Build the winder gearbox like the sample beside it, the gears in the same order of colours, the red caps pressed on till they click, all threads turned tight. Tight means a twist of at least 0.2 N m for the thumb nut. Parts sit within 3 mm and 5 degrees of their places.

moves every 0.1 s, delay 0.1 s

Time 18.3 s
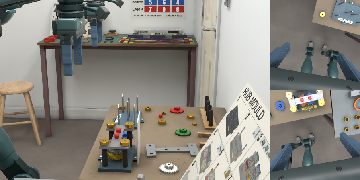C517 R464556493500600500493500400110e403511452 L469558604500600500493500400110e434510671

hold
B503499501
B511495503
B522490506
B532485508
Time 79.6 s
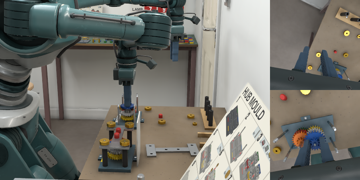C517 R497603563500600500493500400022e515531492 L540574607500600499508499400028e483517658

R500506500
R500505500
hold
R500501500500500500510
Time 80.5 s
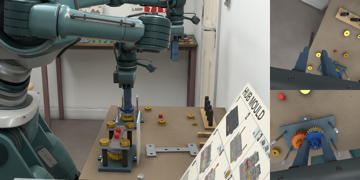C517 R497606563500600500493500400028e515533492 L540574607500600499508499400028e483517658

R500494500
R501486500
R506475499
R513470499
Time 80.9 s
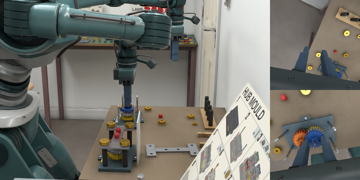C517 R499599563500600500493500400028e515529491 L540574607500600499508499400028e483517658

R527481497
R541497495
R546508495
R547514495500501500500
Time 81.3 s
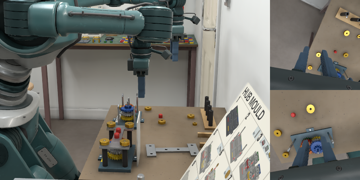C517 R512595561500600500493500400028e515527488 L540574607500600499508499400028e483517658

R546515495
R547515495
R546515495
R545516495
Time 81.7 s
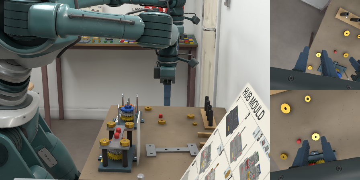C517 R535603559499600500492500400028e515531489 L540574607500600499508499400028e483517658

R543515496500501499500
R538513497
R528509497
R517505499
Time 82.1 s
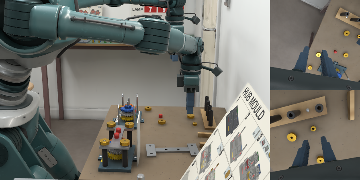C517 R550608557500600500491500400028e514535493 L540574607500600499508499400028e483517658

R508502500
hold
hold
hold
R500504500
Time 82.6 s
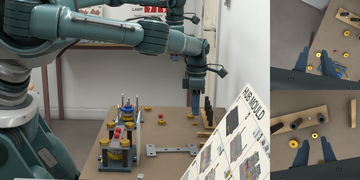C517 R553609557500600500491500400028e514536496 L540574607500600499508499400028e483517658

R500510500
R500517500
R500521500
R500518501
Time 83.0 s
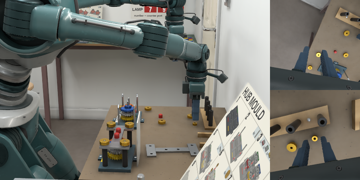C517 R554616557500600500491500400028e513539497 L540574607500600499508499400028e483517658

R500512501
R500506500
hold
hold
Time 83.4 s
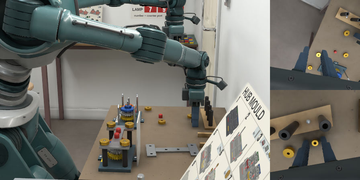C517 R553619557500600500491500400028e512541499 L540574607500600499508499400028e483517658

R500500500500500500472
hold
hold
hold
hold
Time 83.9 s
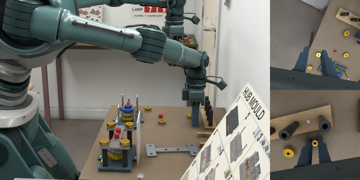C517 R554619557500600500491500400014e512541499 L540574607500600499508499400028e483517658

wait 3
R500494500
R498486500
R491476502
R483470504
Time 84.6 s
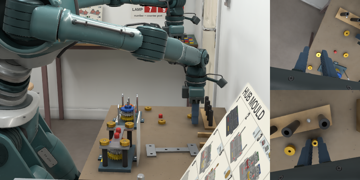C517 R553615557500600500491500400014e513538496 L540574607500600499508499400028e483517658

R471473508
R460481511
R455487512
R454489512
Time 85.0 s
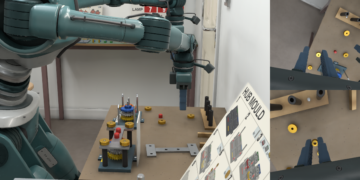C517 R538604561501600500491500400014e515532492 L540574607500600499508499400028e483517658

R453490512
R453490513
R454490513
R454490512
